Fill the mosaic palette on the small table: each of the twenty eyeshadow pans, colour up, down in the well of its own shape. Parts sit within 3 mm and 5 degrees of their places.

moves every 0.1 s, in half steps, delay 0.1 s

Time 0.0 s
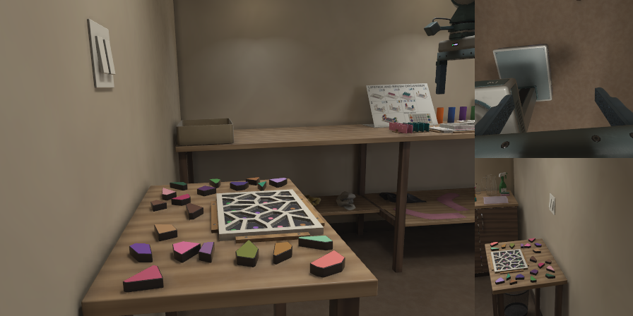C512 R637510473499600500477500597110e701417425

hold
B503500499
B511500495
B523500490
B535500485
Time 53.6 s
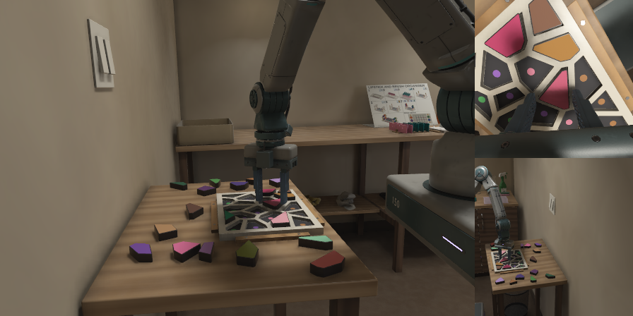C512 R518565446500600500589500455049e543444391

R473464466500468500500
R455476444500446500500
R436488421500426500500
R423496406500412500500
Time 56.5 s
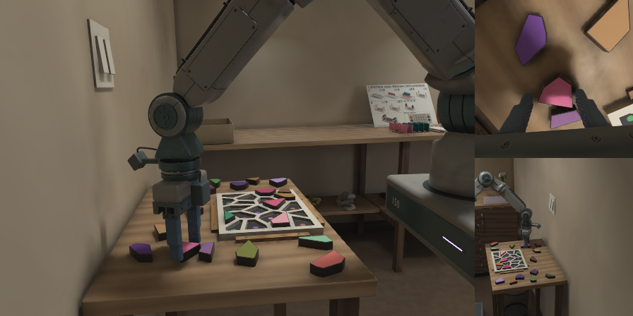C512 R475569395500600500533500595058e540453378

hold
R500500500498500499481
hold
R500500500500500500500
R500500500
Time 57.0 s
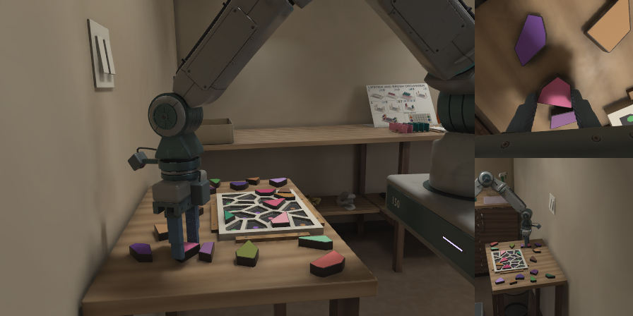C512 R475569395500600499533500595046e539453379

R500496500e503500493
R500488500500500500504
R501474503
R502460505
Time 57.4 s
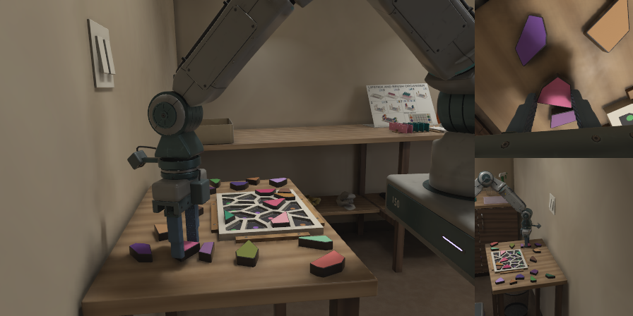C512 R475568395500600500533500595047e540453378

R511456517500504500500
R523464535500510500500
R538476558500518500500
R552490580500524500500
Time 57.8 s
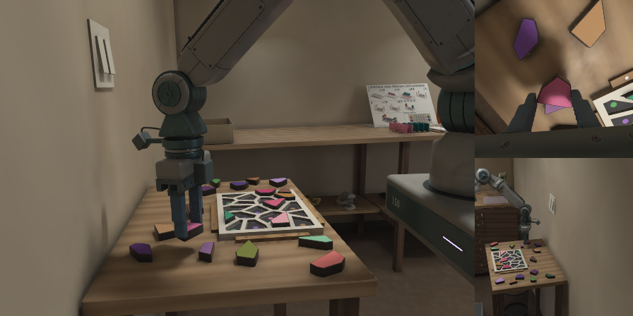C512 R477560398500600500536500593047e544447380

R562498595501528498500
R565500603501530498500e511476537
R565498603500530500500e511478539
R567498603500530500500
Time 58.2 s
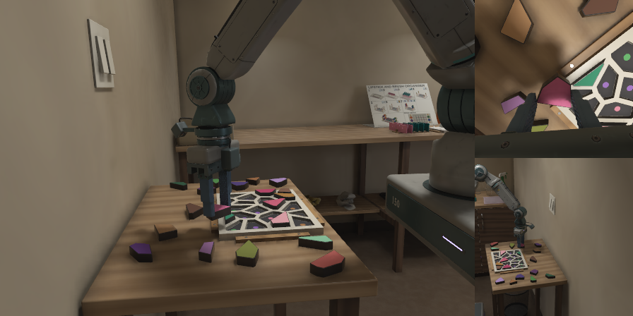C512 R490559417500600500554500584047e547441388

R566500605500530500500
R567500603501530498500
R563502597501528498500
R556504586501524498500
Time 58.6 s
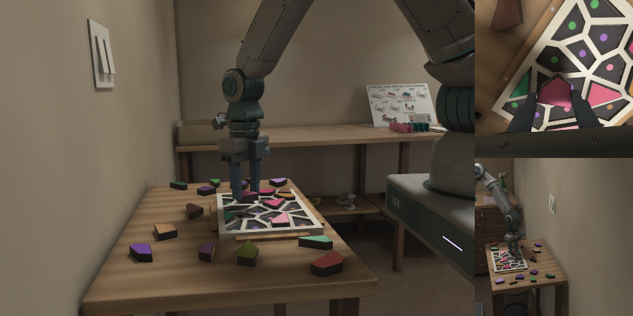C512 R505559439500600499571501570047e549437398

R544512569502520501500
R529522546502514501500
R517524524
R505520508500502500500
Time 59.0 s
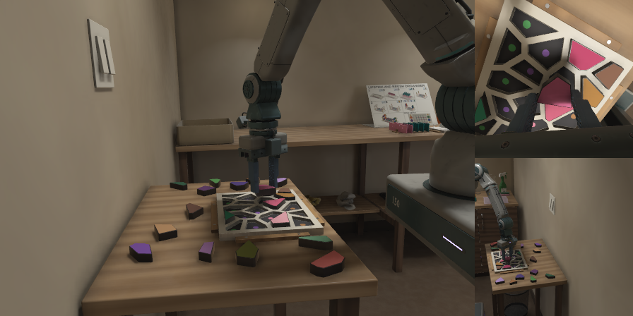C512 R515562454500600500581500559047e548437407

R502512501
hold
hold
hold
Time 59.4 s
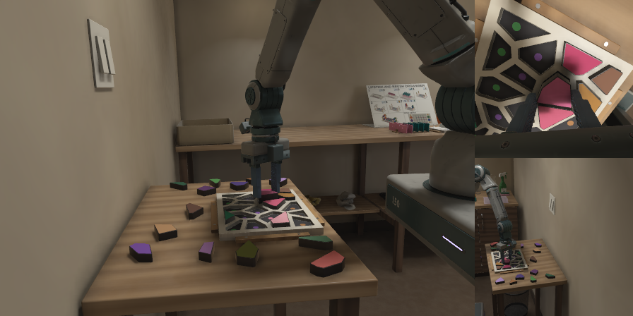C512 R516564455500600500581500558047e546438408

hold
R500502500
R500504500500502500500
R500508500
R500510500
R500510500
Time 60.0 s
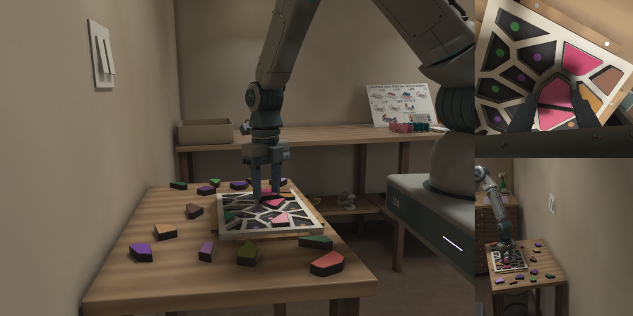C512 R516566455500600500582500558047e546439409

R500508500
R500508500
R500506500
hold
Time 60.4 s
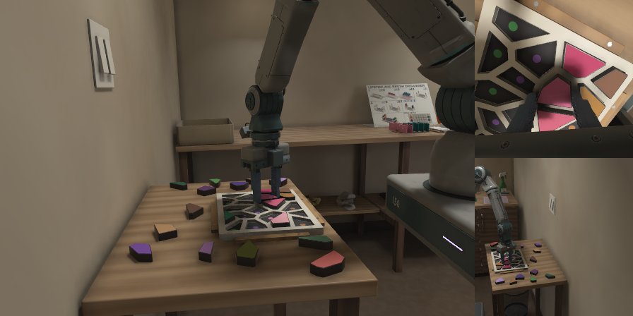C512 R515567455500600500582500557047e545440409

R500500500
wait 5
R500500500500500500510
hold
R502496501
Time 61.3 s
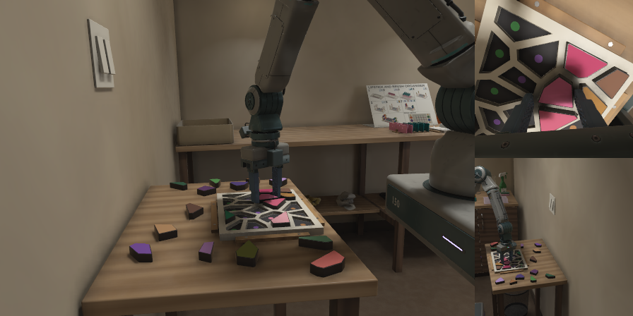C512 R515567455500600500582500558056e545440409

R504488501
R500476504
R493462506500498500493
R476462517500494500500
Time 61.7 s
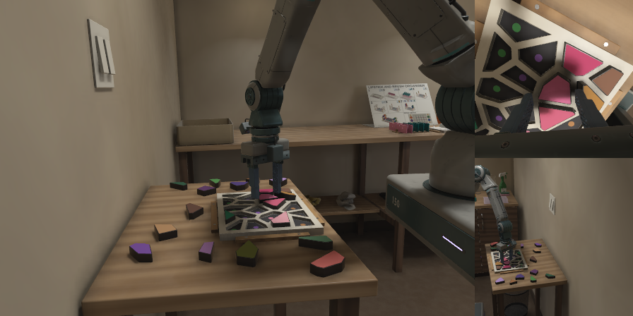C512 R515564455500600500582500558057e546438409

R457472533500492500500
R435484550500488500500
R420494563500484500500
R410500570500480500500
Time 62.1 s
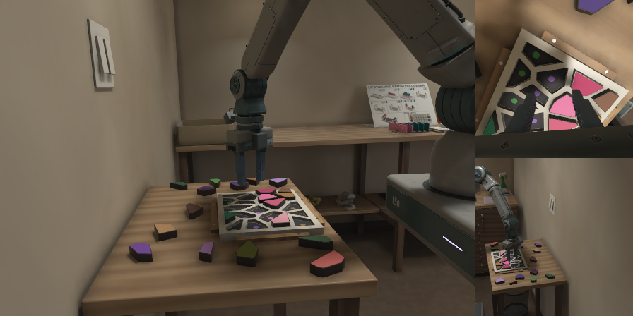C512 R505558464500600500577500564049e545440410

R407502573500480500500
R410504570500482500500
R420506563499484502500
R438506549499486502500e467552534
